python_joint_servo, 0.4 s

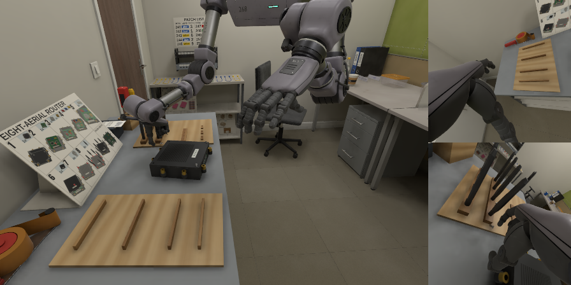R joints 19 -3 60 -14 -114 155, 383 -302 912, -3 5 -100, -92 -40 1, 40, tips 16 9 117, 24 85 121, 5 43 74, -11 40 66, -27 38 60. L joints 9 11 127 19 -98 -4, 470 279 1171, 0 0 -100, -96 26 0, 96, tips 15 37 107, 29 -132 104, 5 -133 105, -19 -133 101, -45 -125 82. Torso joints 678. Base. Camera 893 470 1366, -67 -58 -47, -64 77 -3
right.servo_j([0.325, -0.051, 1.047, -0.251, -1.998, 2.711])
right.gripper.move(0.040)
right.move_thumb(0.016, 0.009, 0.117)
right.move_index(0.024, 0.085, 0.121)
right.move_middle(0.005, 0.043, 0.074)
right.move_ring(-0.011, 0.040, 0.066)
right.move_little(-0.027, 0.038, 0.060)
left.servo_j([0.155, 0.201, 2.213, 0.338, -1.707, -0.071])
left.gripper.move(0.096)
left.move_thumb(0.015, 0.037, 0.107)
left.move_index(0.029, -0.132, 0.104)
left.move_middle(0.005, -0.133, 0.105)
left.move_ring(-0.019, -0.133, 0.101)
left.move_little(-0.045, -0.125, 0.082)
torso.move(0.678)
base.move(0.000, 0.000, 0.000)

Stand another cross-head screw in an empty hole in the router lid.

right.servo_j([0.298, -0.045, 1.077, -0.237, -2.001, 2.743])
right.gripper.move(0.029)
right.move_thumb(0.016, 0.017, 0.108)
right.move_index(0.024, 0.078, 0.110)
right.move_middle(0.005, 0.043, 0.075)
right.move_ring(-0.011, 0.040, 0.067)
left.move_thumb(0.015, 0.038, 0.107)
left.move_index(0.030, -0.132, 0.104)
left.move_middle(0.005, -0.134, 0.105)
